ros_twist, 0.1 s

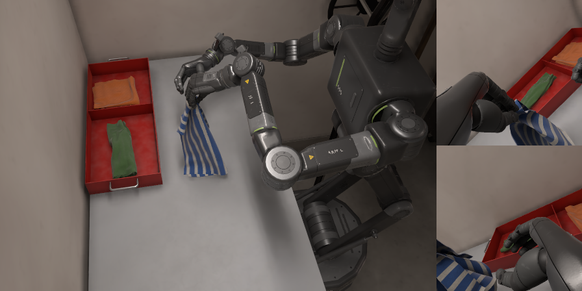R 524 -242 199, 23 92 -31, 97 -21 8, 36, tips 15 21 124, 21 73 125, 4 73 125, -12 74 122, -27 75 110. L 516 -92 297, 28 -7 -96, -93 24 -29, 0, tips 15 -40 125, 22 -52 126, 4 -47 124, -13 -47 121, -28 -49 109. Base. Camera 585 825 1234, -9 -61 -79, -99 15 0

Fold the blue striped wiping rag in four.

right_twist: {linear: {x: -0.007, y: 0.019, z: 0.006}, angular: {x: 0.00, y: 0.00, z: 0.00}}
right_gripper: {position: 0.037}
right_thumb: {thumb_x: 0.000, thumb_y: 0.000, thumb_z: 0.000}
right_index: {index_x: 0.000, index_y: 0.000, index_z: 0.000}
right_middle: {middle_x: 0.000, middle_y: 0.000, middle_z: 0.000}
right_ring: {ring_x: 0.000, ring_y: 0.000, ring_z: 0.000}
right_little: {little_x: 0.000, little_y: 0.000, little_z: 0.000}
left_twist: {linear: {x: 0.006, y: 0.016, z: 0.043}, angular: {x: -0.01, y: -0.04, z: 0.00}}
left_gripper: {position: 0.000}
left_thumb: {thumb_x: 0.000, thumb_y: 0.000, thumb_z: 0.000}
left_index: {index_x: 0.000, index_y: 0.000, index_z: 0.000}
left_middle: {middle_x: 0.000, middle_y: 0.000, middle_z: 0.000}
left_ring: {ring_x: 0.000, ring_y: 0.000, ring_z: 0.000}
left_little: {little_x: 0.000, little_y: 0.000, little_z: 0.000}
cmd_vel: {linear: {x: 0.000, y: 0.000}, angular: {z: 0.00}}
